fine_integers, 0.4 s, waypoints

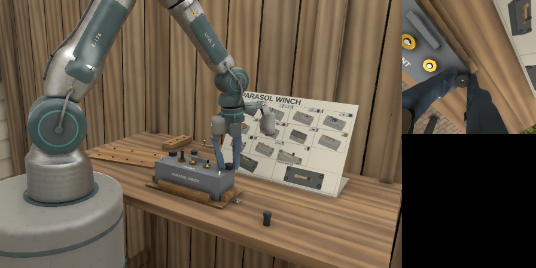R 471 -185 96, 7 -5 -100, 77 -63 9, 26. Base. Camera -322 -802 465, 70 66 -27, 70 -72 4
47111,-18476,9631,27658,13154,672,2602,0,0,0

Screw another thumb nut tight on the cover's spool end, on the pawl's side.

46252,-18890,9691,30493,1628,169,2121,4,-3,0
